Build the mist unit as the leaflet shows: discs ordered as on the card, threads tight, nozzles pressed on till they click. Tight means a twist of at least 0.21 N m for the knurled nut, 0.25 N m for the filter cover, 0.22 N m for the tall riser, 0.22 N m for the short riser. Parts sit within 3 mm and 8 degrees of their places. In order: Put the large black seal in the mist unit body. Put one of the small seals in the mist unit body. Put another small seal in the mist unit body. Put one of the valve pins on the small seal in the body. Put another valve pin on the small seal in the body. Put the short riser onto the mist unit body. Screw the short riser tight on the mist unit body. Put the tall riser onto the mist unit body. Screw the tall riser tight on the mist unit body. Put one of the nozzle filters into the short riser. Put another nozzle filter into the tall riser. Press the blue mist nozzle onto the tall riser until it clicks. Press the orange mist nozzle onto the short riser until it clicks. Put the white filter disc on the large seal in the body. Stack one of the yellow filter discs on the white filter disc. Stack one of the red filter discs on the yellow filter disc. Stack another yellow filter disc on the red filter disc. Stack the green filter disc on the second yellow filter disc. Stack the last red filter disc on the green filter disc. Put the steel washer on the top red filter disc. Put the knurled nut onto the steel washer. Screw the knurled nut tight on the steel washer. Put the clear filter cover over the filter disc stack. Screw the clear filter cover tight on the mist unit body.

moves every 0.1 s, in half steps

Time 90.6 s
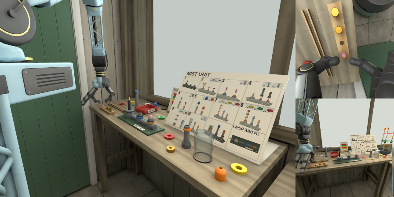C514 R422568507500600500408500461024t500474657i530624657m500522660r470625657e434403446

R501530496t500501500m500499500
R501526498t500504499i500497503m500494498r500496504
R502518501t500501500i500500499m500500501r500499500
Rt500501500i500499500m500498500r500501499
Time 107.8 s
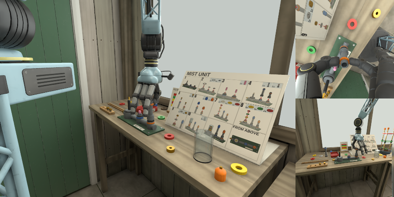C514 R502551420498600498450497413022t500475657i530596676m500520659r470595676e493385361

hold
hold
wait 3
R498500499498544499500
R498500499498588499500
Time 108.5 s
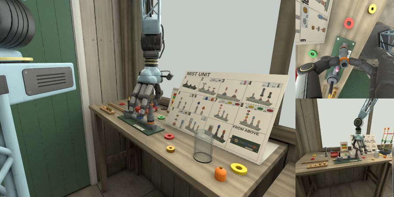C514 R502551420498600498432497427022t500475657i530596676m500520659r470595676e492384362

R498500501498606499500
R498500499498608499500
R498502501498610499500
R498500501498610499500
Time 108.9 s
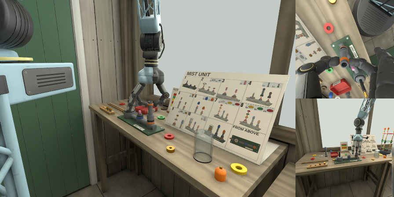C514 R502551420497600500400497501022t500475657i530596676m500520659r470595676e485380371

R499500502498610499500
R499502502500610500500
R499500502500610500500
R501500502498610499500
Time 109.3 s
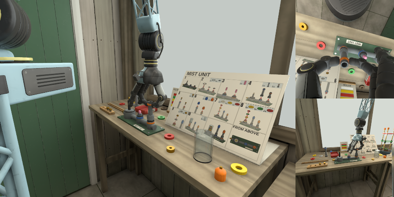C514 R502551421497600502434496575022t500475657i530596676m500520660r470595676e478377379

R502502501498610499500
R502500501498610499500
R502500501498610499500
R504502501498610499500
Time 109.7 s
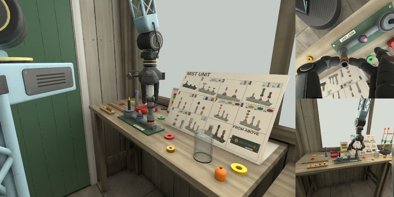C514 R502551421500600503512497599022t500475657i530596676m500521660r470595676e470375389

R502502499500608500500
R502502499500608500500
R502502499498610499500
R503502497498610499500
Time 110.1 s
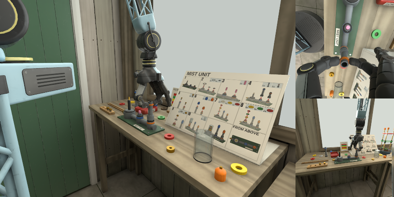C514 R502551421502600502582497557022t500475657i530596676m500520660r470595676e463375398

R503502497498610499500
R503502495498610499500
R503502497498610499500
R503502495501610498500
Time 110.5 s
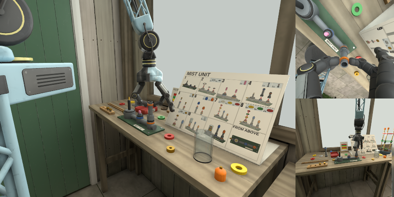C514 R503551421503600500597497477022t500475657i530596676m500520660r470595676e454377409

R502502494501608498500
R502502494498606499500
R502502494498602499500
R500502494498600499500
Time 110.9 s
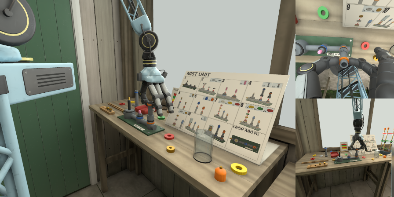C514 R503551421502600498551497414022t500474657i530596676m500519659r470595676e446381420

R500502494500600500500
R500502494500600500500
R500502494498598499500
R499502496498598499500
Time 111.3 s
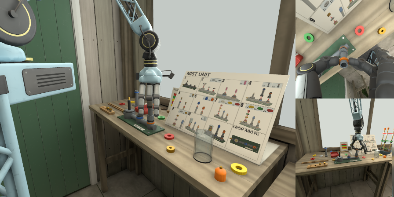C514 R503551420500600497478497403021t500474657i530596676m500519659r470595676e438387430

R497502495500596500500
R497500497500594500500
R497500497498592499500
R498502499498590499500
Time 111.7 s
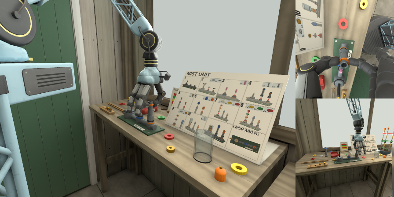C514 R502551420498600498419497441021t500475657i530596676m500519659r470595676e432393438

R498502499500590500500
R500500500500578500500e481526526
R500500500500542500500
hold
